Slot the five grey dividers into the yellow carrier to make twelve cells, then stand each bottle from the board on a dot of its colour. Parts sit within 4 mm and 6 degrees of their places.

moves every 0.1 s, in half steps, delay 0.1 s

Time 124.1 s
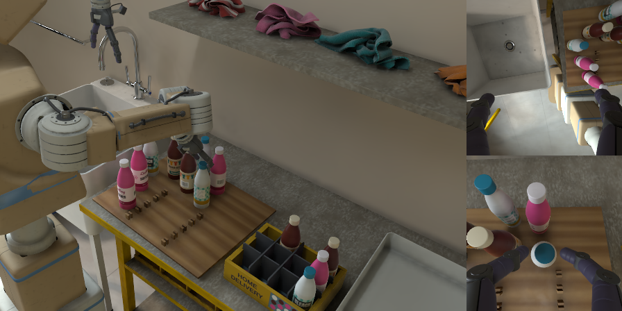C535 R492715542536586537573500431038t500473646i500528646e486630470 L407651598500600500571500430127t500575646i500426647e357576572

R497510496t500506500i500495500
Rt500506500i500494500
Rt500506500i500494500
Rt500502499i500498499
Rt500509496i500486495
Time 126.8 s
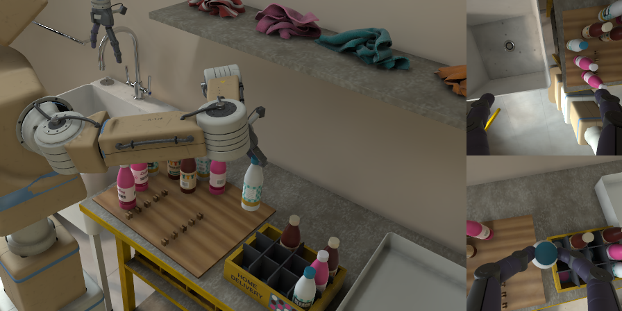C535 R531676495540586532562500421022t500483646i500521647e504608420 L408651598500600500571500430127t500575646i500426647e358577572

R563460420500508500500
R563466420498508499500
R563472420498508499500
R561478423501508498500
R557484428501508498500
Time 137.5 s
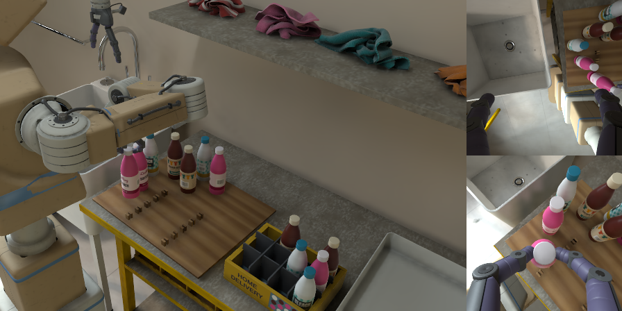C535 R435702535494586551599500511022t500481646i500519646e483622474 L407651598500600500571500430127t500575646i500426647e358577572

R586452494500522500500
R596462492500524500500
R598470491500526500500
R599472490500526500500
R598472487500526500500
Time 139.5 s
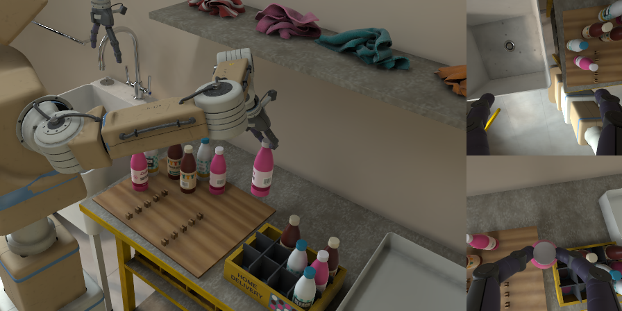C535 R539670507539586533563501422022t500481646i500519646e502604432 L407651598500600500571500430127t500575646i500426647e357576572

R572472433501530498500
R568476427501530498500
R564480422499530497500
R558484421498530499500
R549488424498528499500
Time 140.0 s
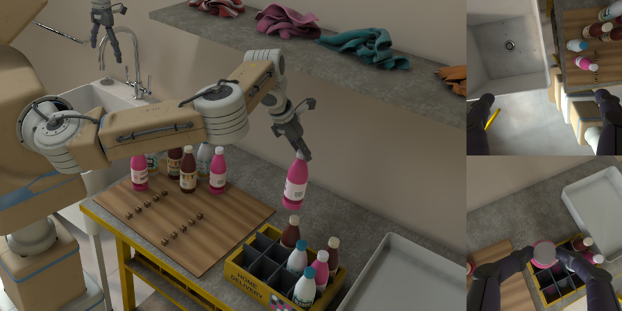C535 R560665487547586520538500408022t500481646i500519646e502603426 L408651598500600500571500430127t500575646i500426647e357576572

R541492431499524497500
R532492445501518498500
R519492462500512500500
R505494480498508499500
R499496493
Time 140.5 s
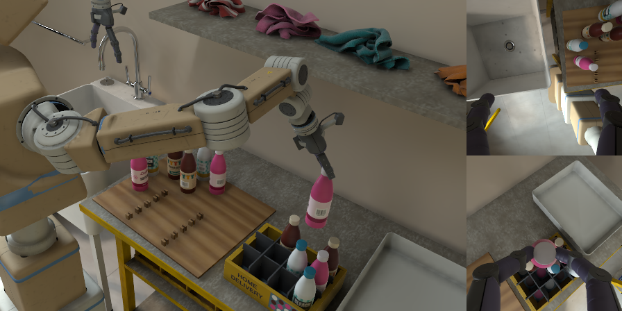C535 R572664470549586510519501402022t500481646i500519646e502603422 L408651598500600500571500430127t500575646i500426647e357576572

hold
hold
R494494499
hold
hold
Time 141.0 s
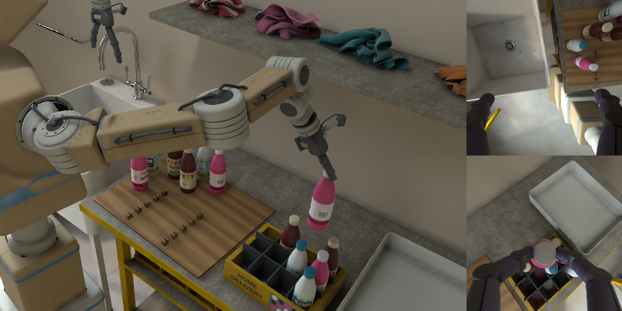C535 R572664469550586509518500402022t500481646i500519646e502603423 L408651598500600500571500430127t500575646i500426647e357576572

R491494500
R490492502
hold
hold
hold
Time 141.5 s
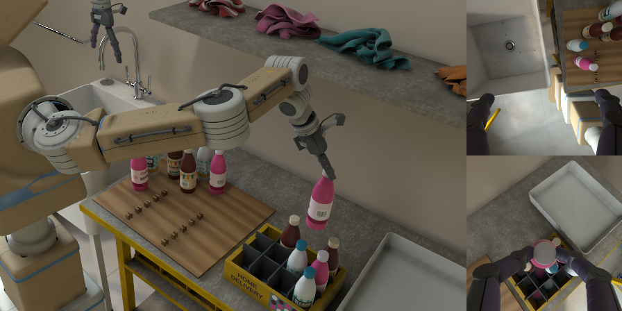C535 R572664469550586509518500402022t500481646i500519646e502603423 L408651598500600500571500430127t500575646i500426647e357576572

R494506499
R496522500
R497544501
R496564503
R496578503
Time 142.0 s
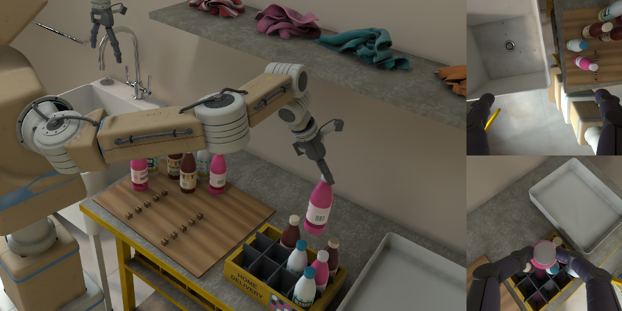C535 R572670470550586509518500402022t500481646i500519646e503606422 L407651598500600500571500430127t500575646i500426647e357576572

R496584503
R496578500
R494566499
R494556499
R496550500
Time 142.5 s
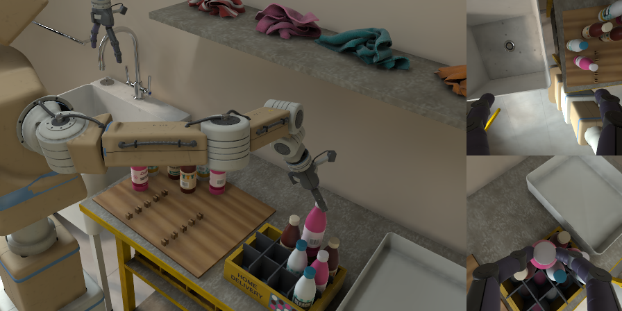C535 R572692470550586508518499402022t500481646i500519646e505617423 L408651598500600500571500430127t500575646i500426647e357576572

R496554500
R496556500
R494558499
R494552499
R496536500
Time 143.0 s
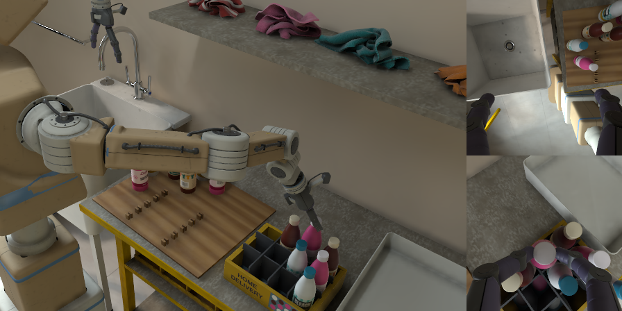C535 R572709470550586508517499402022t500481646i500519646e505626426 L408651598500600500571500430127t500575646i500426647e357576572

R496524498t500517493i500477490
R496510498t500506498i500492498
R496502500t500499500i500501500
R494500499t500497500i500503500
Rt500495500i500504500
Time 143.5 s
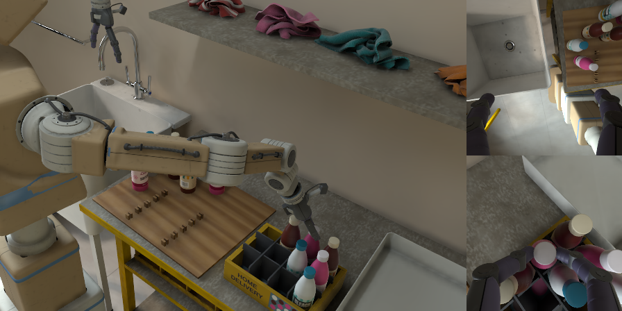C535 R572716470550586509518500402024t500480646i500521646e504630427 L407651598500600500571500430127t500575646i500426647e357576572

Rt500491500i500507500
Rt500493500
Rt500496500i500504500
R496482500i500501500
R496456500
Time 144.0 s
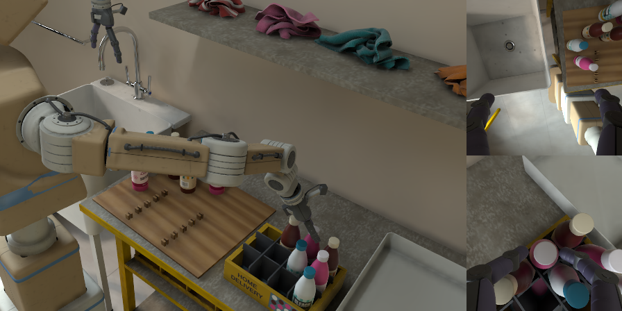C535 R572717470550586509518500402040t500471646i500528647e504630427 L408651598500600500571500430127t500575646i500426647e358576572

R490438511501496498500e503464495
R477432533502490496500e503460499
R464444558501486494500
R457470577501482494500
R450490591502480492500
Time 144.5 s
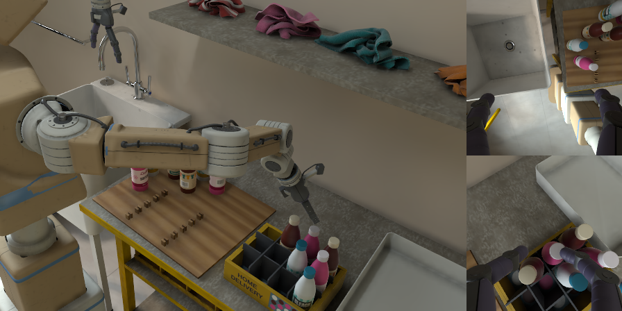C535 R568703478552584513524500403041t500471646i500528647e505622426 L407651598500600500571500430127t500575646i500426647e358576572

R446500594504480493500
R447504592504480493500
R448508590504480493500
R448508590504480493500
R450508591505480491500
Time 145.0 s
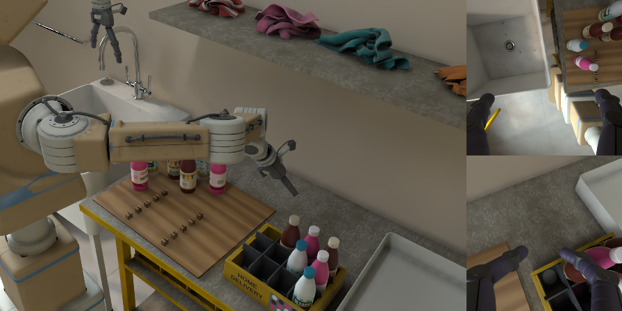C535 R555704503554580525542500409041t500471646i500528647e503623437 L407651598500600500571500430127t500575646i500426647e358576572

R451510589506480492500
R449510588505480494500
R453508579504482493500
R463504564504486496500
R475502541504490497500
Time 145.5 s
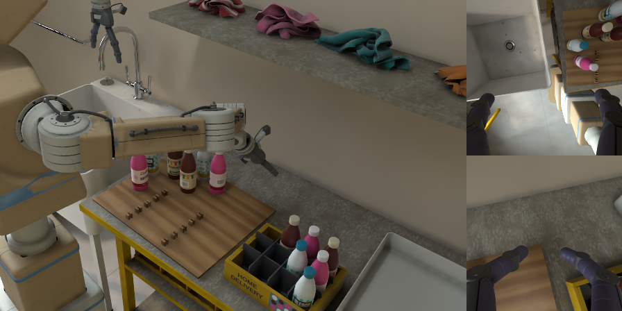C535 R542707528554576538558500418041t500471646i500528647e498628452 L407651598500600500571500430127t500575646i500426647e357576572

R487500516
R496496500501498498500
R497496496
hold
hold
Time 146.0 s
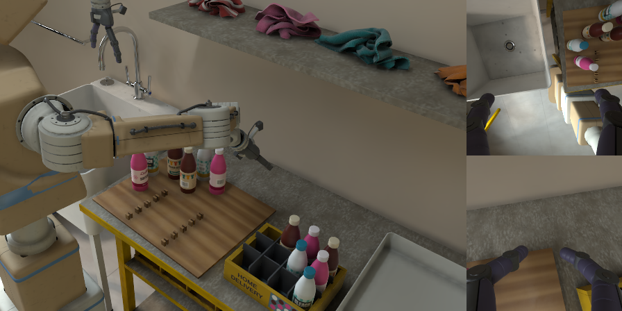C535 R539707534553574541562500421041t500471646i500528647e497629456 L407651598500600500571500430127t500575646i500426647e357576572

hold
R500498496
R502498496
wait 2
R497496496
B499507500
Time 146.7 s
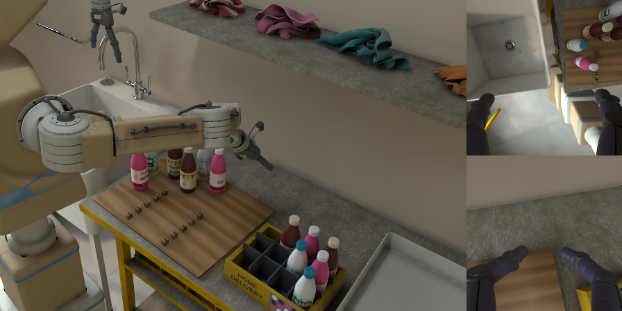C535 R540708534553574541562500421041t500471646i500528647e497629455 L407651598500600500571500430127t500575646i500426647e357576572

B498519500
B496532499
B495543499
B494551500
B493554500
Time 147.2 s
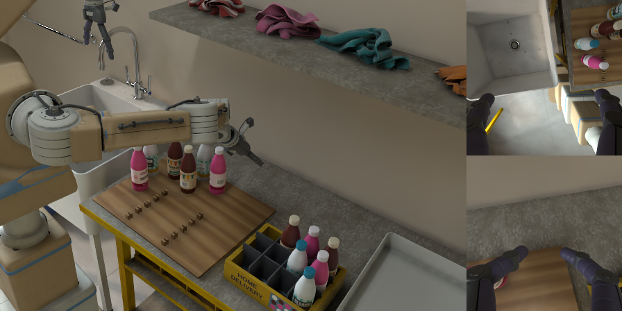C535 R527708544553574541562500421041t500471646i500528647e481629467 L395651608500600500571500430127t500575646i500426647e342576584

B493553500
B494548500
B495539500
B497528500
B499514500
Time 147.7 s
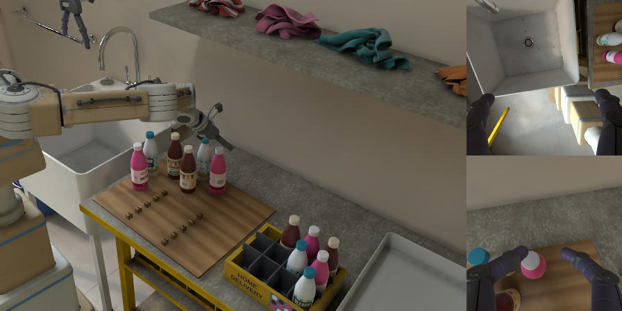C535 R507707559553574541562500421041t500471646i500528647e465629479 L375651623500600500571500430127t500575646i500426647e326576596

hold
hold
hold
hold
hold
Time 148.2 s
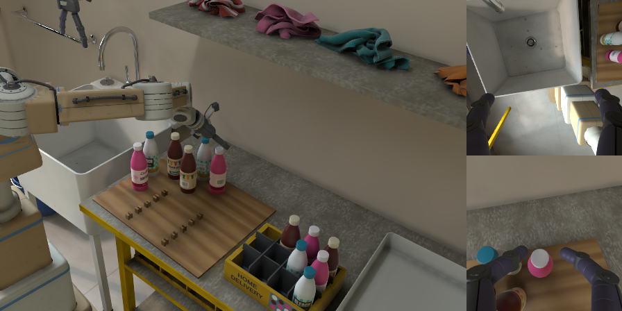C535 R506708560553574541562500421041t500471646i500528647e462629482 L373650624500600500571501430127t500575646i500426647e323576599

hold
hold
hold
R497510496
R496522498
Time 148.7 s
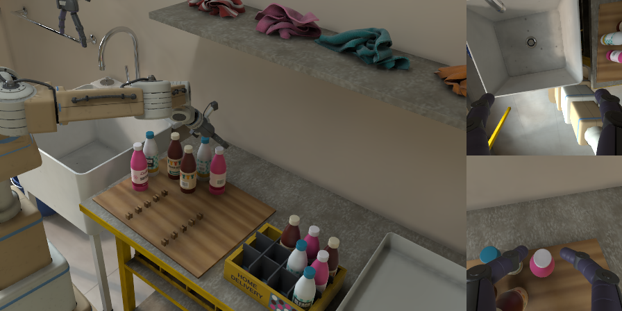C535 R505708560553574541562500421041t500471646i500528647e462629482 L373651625500600500571500430127t500575646i500426647e323576599

R496524500
R494526499t500505500i500495500
R496522498
R497520496t500505500i500495500
R497510496t500505500i500495500
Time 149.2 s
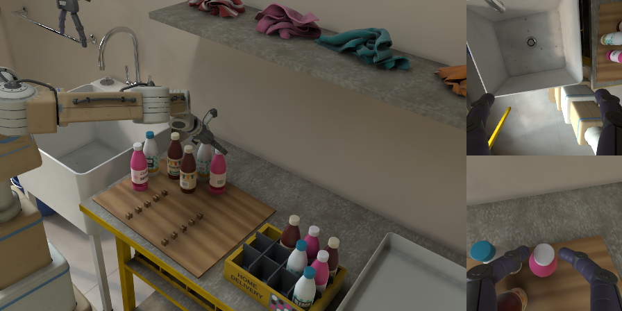C535 R505715561553574541562500421034t500475646i500525647e460633483 L373651625500600500571500430127t500575646i500426647e323576599

R496500498t500505500i500495500
Rt500505500i500495500
Rt500499500i500498500
Rt500507497i500488496
Rt500516493i500477490
Rt500523490i500470485
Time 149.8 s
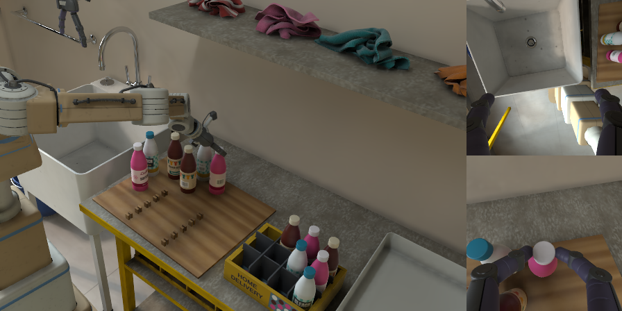C535 R505717561553574541562500421024t500479646i500519646e460635484 L373651625500600500571500430127t500575646i500426647e323576599

hold
R497492496
R497484496
R497472496
R499452493
R503434486500502500500
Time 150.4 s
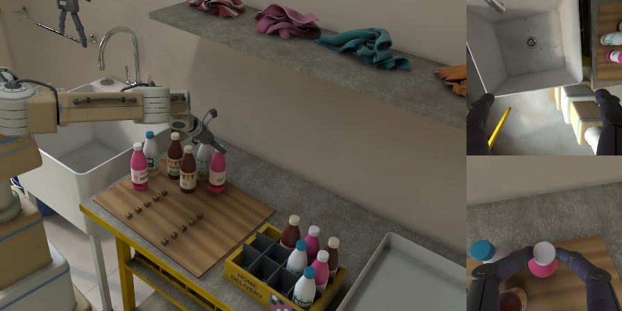C535 R505713560553574541562500421022t500480645i500519646e461633483 L373651625500600500571500430127t500575646i500426647e323576599

R508422475500506500500
R515422461500510500500
R525430441500512500500
R532440427500516500500
R537452418499518502500
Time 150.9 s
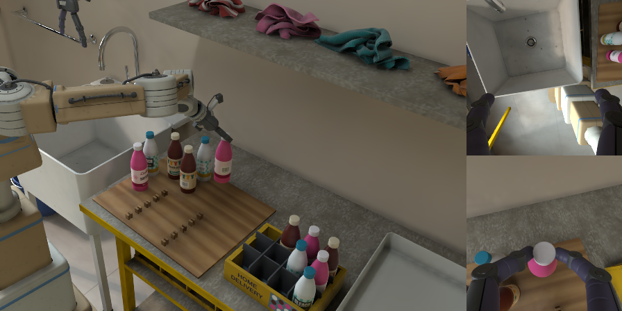C535 R510695550556574537555500417022t500480645i500519646e466621473 L373651625500600500571500430127t500575646i500426647e323576599

R539458412499518502500
R540462411498518499500
R540462411498520499500
R539462412500520500500
R539462412500520500500
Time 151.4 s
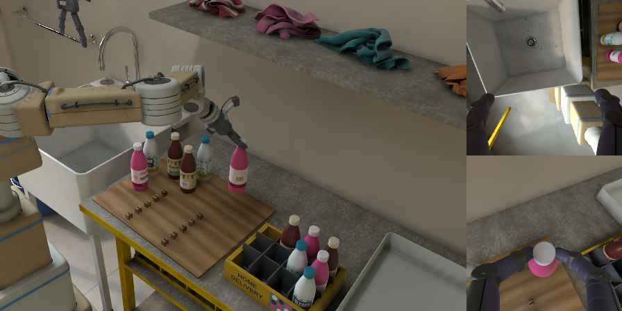C535 R523684523562574526538500408022t500480645i500519646e470615453 L373651624500600500571500430127t500575646i500426647e323576599

R539462410500520500500
R538462411500520500500
R537464413498520499500
R539462412498520499500
R539462414498518499500
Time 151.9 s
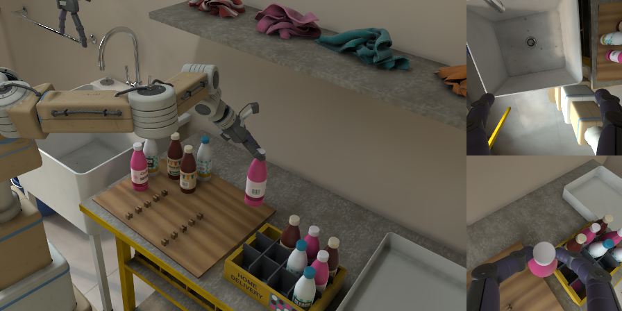C535 R534676501565574515522500402022t500480645i500519646e469612441 L373651624500600500571500430127t500575646i500426647e323576599

R537462413498518499500
R537464413500520500500
R539464414501520498500
R534468423499516497500
R526474435498514499500
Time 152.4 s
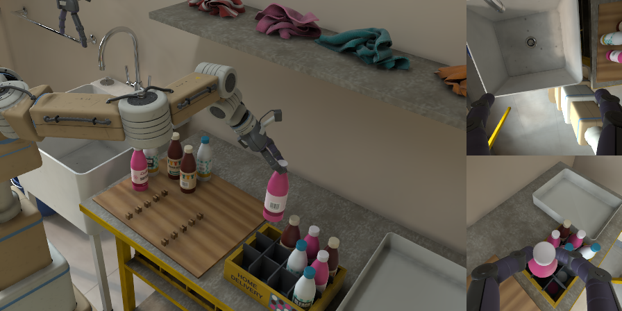C535 R546666474567574503504500400022t500480645i500519646e467611430 L373651624500600500571500430127t500575646i500426647e323576599

R515480456500510500500
R508486475500506500500
R501490489
R497492496499502497500
hold
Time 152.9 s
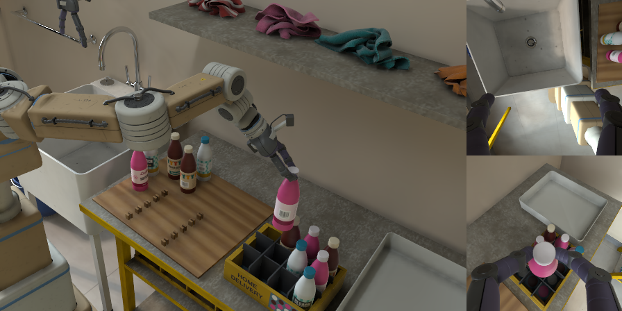C535 R550664467566575499498500400022t500480645i500519646e466610429 L373651624500600500571500430127t500575646i500426647e323576599

hold
hold
hold
R495494502
R494494504
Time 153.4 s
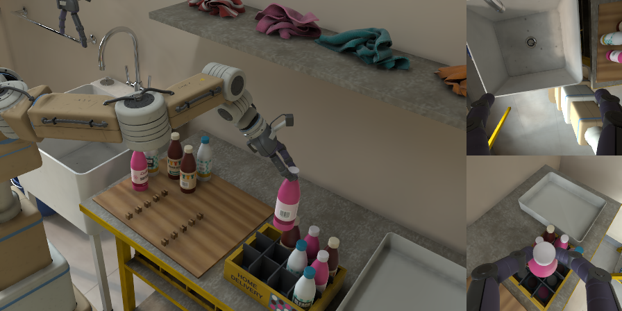C535 R550664467567574498498500400022t500480645i500519646e466610429 L373651624500600500571500430127t500575646i500426647e323576599

hold
R493494501
hold
hold
R496504500e501496507
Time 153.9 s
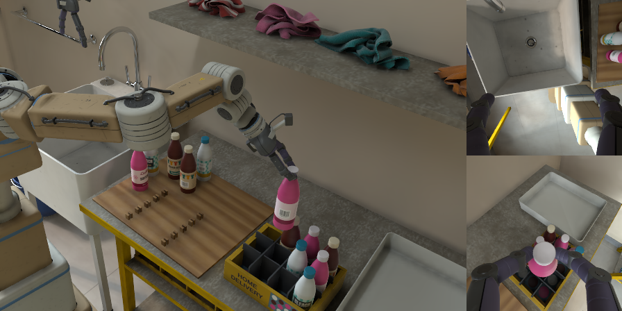C535 R549664468567574498498500400022t500480645i500519646e466610429 L373651624500600500571500430127t500575646i500426647e323576599

R496518500
R496536500
R496556498
R499568497
R496576498
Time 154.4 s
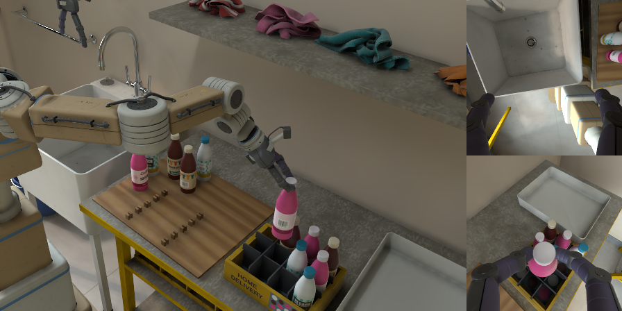C535 R550677468567574498498500400022t500480645i500519646e467614429 L373651624500600500571500430127t500575646i500426647e323576599

R494576499
R496568500
R496562500
R494558499
R494562499
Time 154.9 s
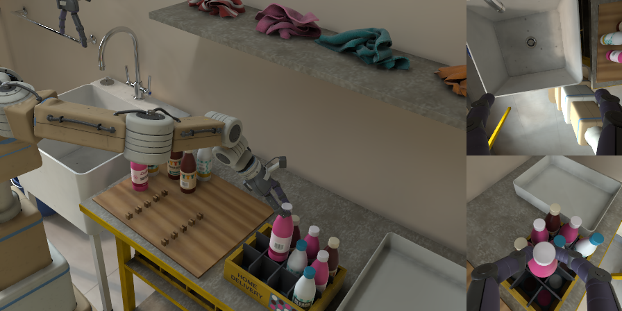C535 R550696468567574498498500400022t500480645i500519646e468621431 L373651624500600500571500430127t500575646i500426647e323576599

R496566500
R496562500
R496552500
R496536500
R494520499t500516494i500477490
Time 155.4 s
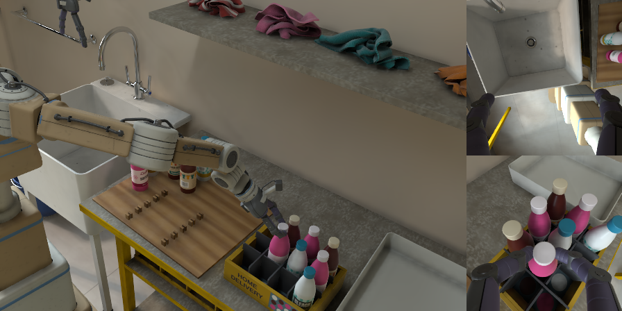C535 R550714468567574498498500400022t500480645i500519646e468629436 L373651624500600500571500430127t500575646i500426647e323576599

R494508499t500505498i500492497
R496502498t500499500i500501500
Rt500497500i500503500
R496498500t500495500i500505500
Rt500493500i500508500
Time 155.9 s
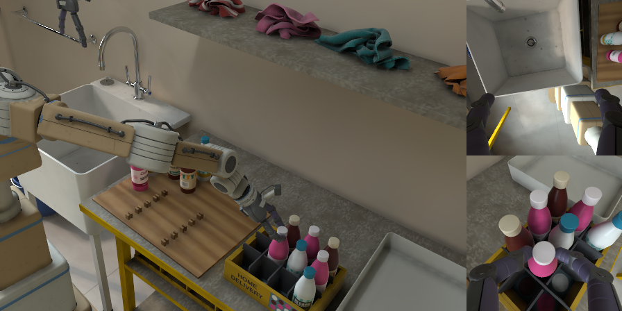C535 R550716468567574498498500400027t500477645i500521646e468631437 L373651624500600500571500430127t500575646i500426647e323576599

Rt500493500
Rt500497500i500504500
R496478500
R495454502
R481440520501496503500
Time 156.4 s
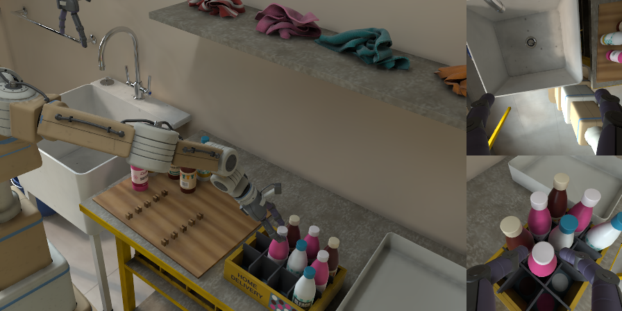C535 R550714468567574498498500400040t500471646i500528646e468631437 L373651624500600500571500430127t500575646i500426647e323576599

R462438544500492504500
R446454563500488504500e504470511
R437476576500486504500
R435490581499486506500
R435496581499488506500
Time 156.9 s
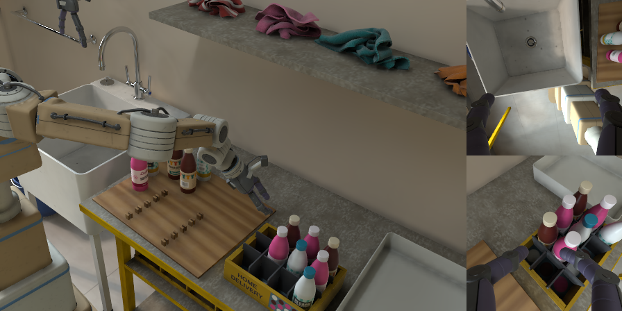C535 R538703483564576505508500400040t500471645i500528646e469623435 L373651624500600500571500430127t500575646i500426647e323577599

R432496582500486504500
R433496580498486504500
R433496580497486505500
R433496580499486506500
R434496583499486506500
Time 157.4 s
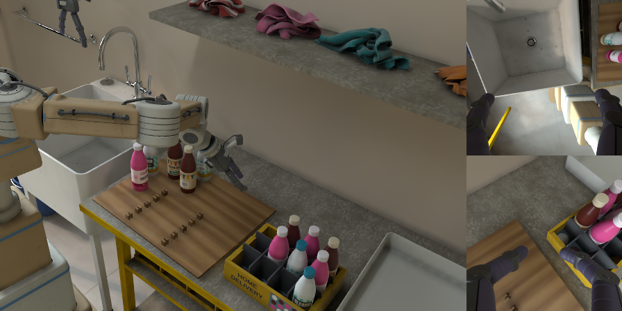C535 R520703506560579513521500402040t500471645i500528646e470622447 L373651624500600500571500430127t500575646i500426647e323576599

R436496580499488506500
R435496581500488504500
R432496582498486504500
R436496580497486505500
R435496581497486505500
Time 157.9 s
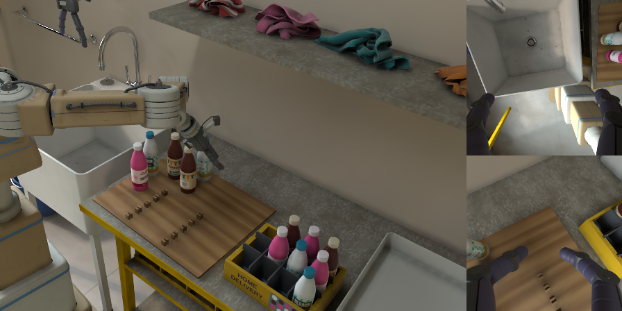C535 R503703529554582519533500406040t500471645i500528646e468623465 L373651624500600500571500430127t500575646i500426647e323576599

R433496580498486504500
R434496579500486504500
R436498580499486506500
R436500578497486505500
R448506563498490504500
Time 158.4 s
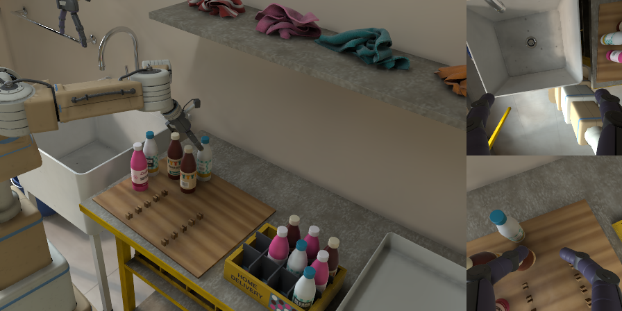C535 R485704552547585524545500411040t500471645i500528646e461623484 L373651625500600500571500430127t500575646i500426647e323576599

R462518544499492502500
R479518519
R494506504
hold
hold
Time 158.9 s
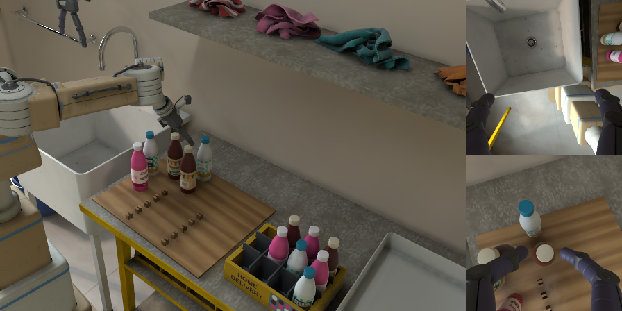C535 R478707561545586525549500413040t500471645i500528646e455626494 L373651625500600500571500430127t500575646i500426647e323576599

hold
hold
hold
R501498494
hold
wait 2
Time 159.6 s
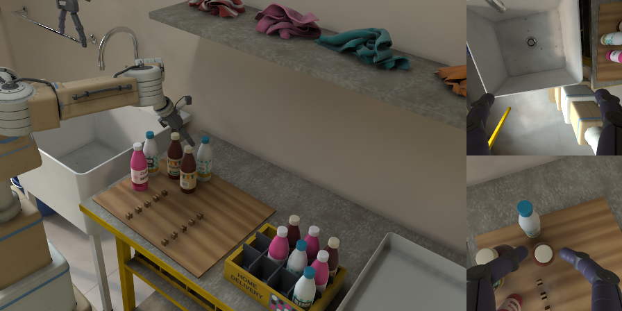C535 R479707560545586525549500413040t500471645i500528646e455626493 L373651625500600500571500430127t500575646i500426647e323576599

R497510496
R497522496
R497528496
R497528496t500504500i500496500
R499524497
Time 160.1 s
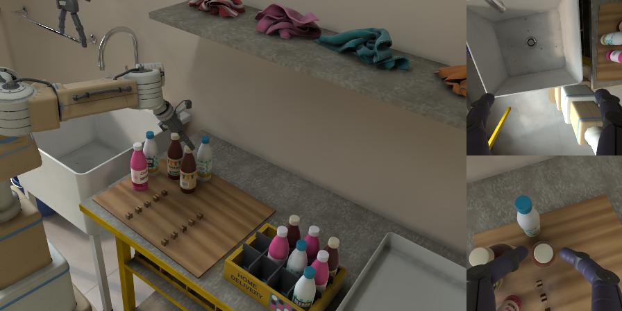C535 R479712560545586525549500413040t500471645i500528646e454629494 L373651625500600500571500430127t500575646i500426647e323576599

R498520499503498499500
R496510498t500504501i500496501
R497500496500500500500i500496501
Rt500504500i500496500
Rt500505500i500494500
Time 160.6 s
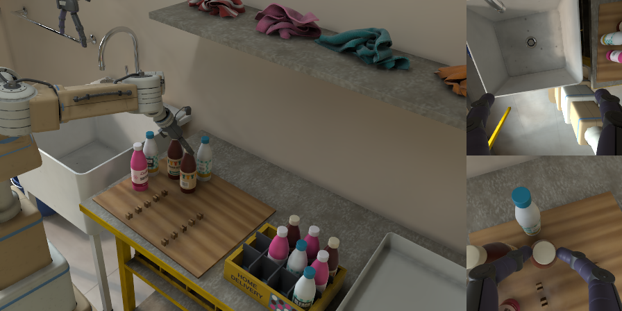C535 R479717560545586526550500413029t500477646i500523647e454632494 L373651625500600500571500430127t500575646i500426647e323576599

Rt500506500i500494500
Rt500504499i500493498
Rt500512495i500481492
Rt500519491i500471485
R499496497t500521490i500469484
Rt500522490i500468484
R499492497
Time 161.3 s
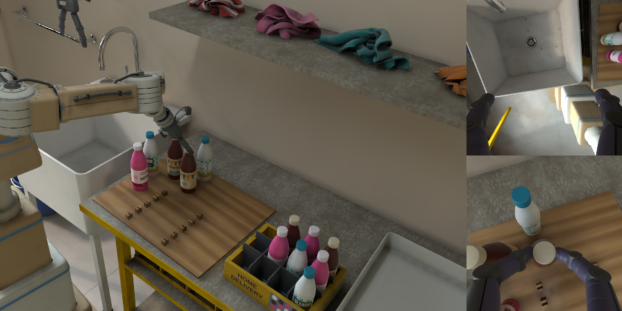C535 R479717560545586526550500413021t500481646i500519646e454632494 L373651625500600500571500430127t500575646i500426647e323576599

R497484496
R498472495
R503450490
R506432483500502500500
R515420470500504500500e520450479
